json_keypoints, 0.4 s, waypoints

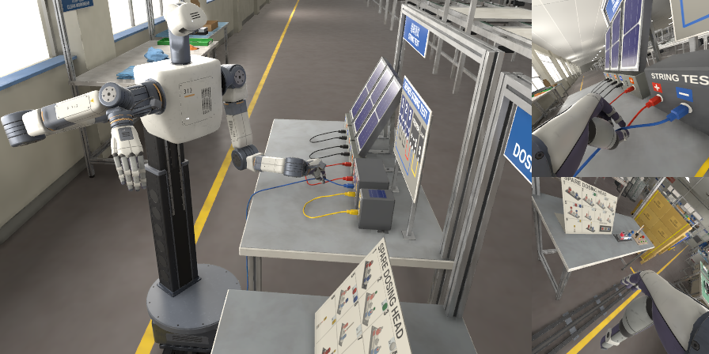R 364 -422 325, 0 0 -100, 91 -42 0, 96, tips 15 -12 123, 21 106 124, 4 106 125, -13 107 122, -28 104 102. L 460 354 52, 17 50 -85, 36 -84 -42, 0, tips 16 -37 125, 16 -56 125, 6 -43 74, -10 -40 66, -21 -39 59. Base. Camera 1333 -987 863, -59 67 -45, 75 66 0
{"right": {"points": [363.8, -422.2, 445.2, 311.1, -397.5, 325.3, 416.3, -446.3, 325.1], "thumb": [14.9, -12.1, 123.1], "index": [21.1, 105.7, 124.2], "middle": [4.0, 106.3, 125.3], "ring": [-12.5, 106.7, 121.6], "little": [-28.1, 104.4, 102.2]}, "left": {"points": [439.1, 294.4, 153.8, 463.6, 345.9, 47.7, 456.4, 362.6, 56.1], "thumb": [15.5, -37.2, 124.6], "index": [16.2, -55.9, 125.3], "middle": [6.4, -43.2, 73.9], "ring": [-9.7, -40.1, 66.3], "little": [-21.2, -39.3, 59.5]}, "base": [0.0, 0.0, 0.000]}

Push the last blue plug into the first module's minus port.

{"right": {"points": [363.3, -422.3, 445.3, 310.6, -397.7, 325.3, 415.9, -446.5, 325.2]}, "left": {"points": [429.4, 303.1, 158.3, 455.8, 353.3, 52.1, 449.5, 370.5, 60.6], "thumb": [14.8, -38.8, 124.0], "index": [16.1, -56.4, 125.7], "middle": [6.4, -43.7, 73.7], "ring": [-9.8, -40.2, 66.0], "little": [-20.7, -39.4, 58.8]}}
